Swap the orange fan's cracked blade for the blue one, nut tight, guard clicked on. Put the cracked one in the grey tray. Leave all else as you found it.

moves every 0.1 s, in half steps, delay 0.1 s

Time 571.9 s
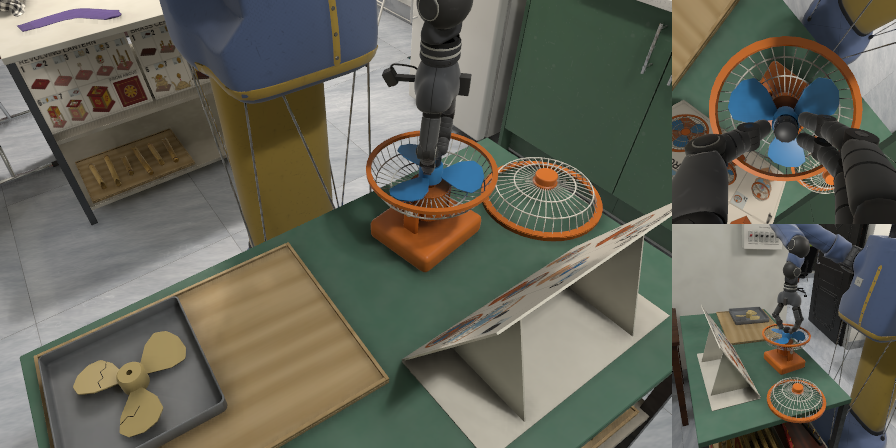C544 R536638434500600500520500598035t500471676i515528678m485528678e447511388

R503496502500402500500
R502498504498402499500e501484510
R502498504498402499500
R501498506497404501500
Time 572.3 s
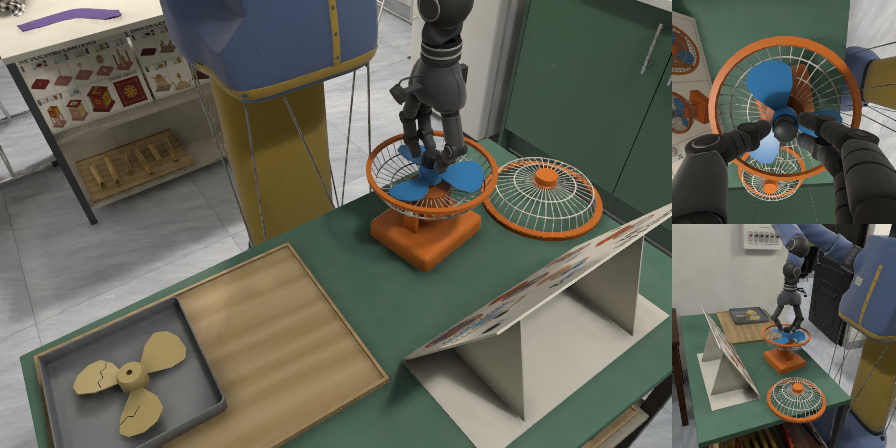C544 R536638434500600500449500586034t500471676i515528678m485528678e448507390

R502496504497404501500e502486508
R502498504500402500500
R500498504500402500500e499484509
R500498504500402500500
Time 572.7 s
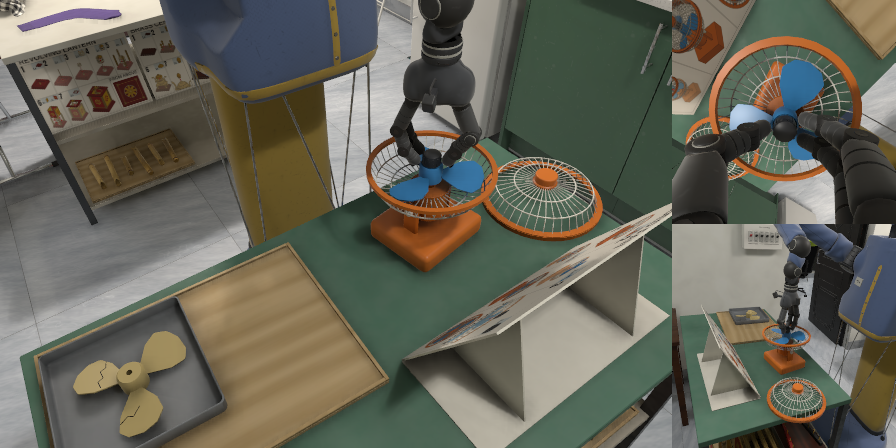C544 R537638435500600500405500530034t500471676i515528678m485528678e449503392

R501496506498402499500
R501498506498402499500e503484511
R500498504500402500500
R501498503499404502500
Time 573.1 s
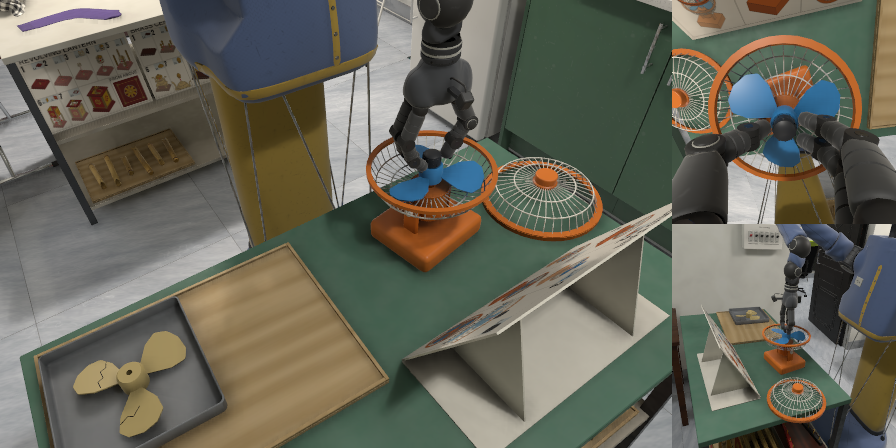C544 R537638435500600500409500458034t500471676i515528678m485528678e450499395

R501498503498404499500e503484511
R501496503498402499500
R498496503500402500500
R498498503499402502500e503484511
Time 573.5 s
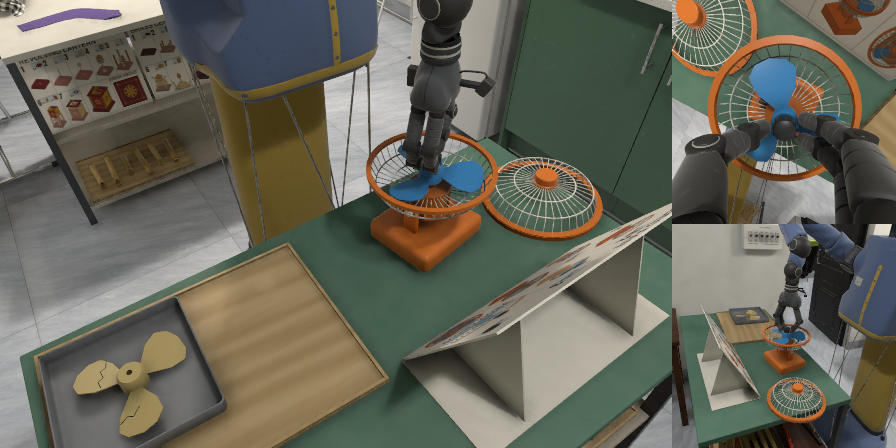C544 R536638435500600500469500405034t500471676i515528678m485528678e451494398

R499498502497404501500
R501498503500428500500
R501498503500466500500
hold
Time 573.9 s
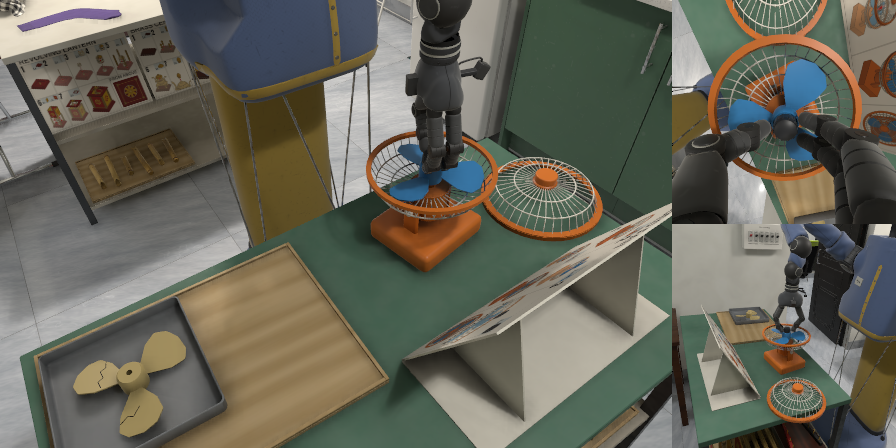C544 R536638435500600500527500404034t500471676i515528678m485528678e452492400

hold
R501496503500502500500i500499500
Rt500504500i500495500m500496500
R501498506500502500500
